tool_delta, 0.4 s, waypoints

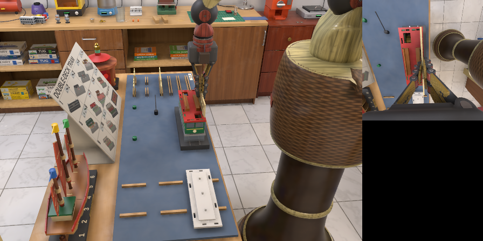R 74 548 998, 0 100 1, 99 0 11, 3. Base. Camera 711, 1 56 83, 100 -1 0

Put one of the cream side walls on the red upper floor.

R500500507500500500497 B500500500
